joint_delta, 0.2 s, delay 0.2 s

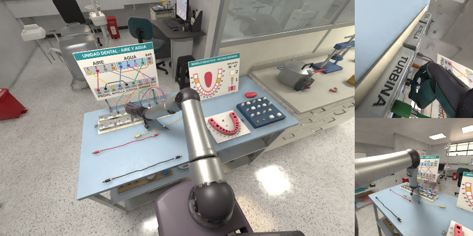R joints 9 79 35 70 -32 -28 -89, 798 187 873, 91 -15 -39, 17 99 2, 1, tips 17 36 106, 18 58 108, 6 45 62, -10 43 55, -22 42 51. Torso joints 725. Base. Camera 15 128 1606, 60 -21 -77, -33 -94 0

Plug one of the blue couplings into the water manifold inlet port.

R505527505485479495502499t505527480i507475480m500500500r500500500l501499501 B500500500
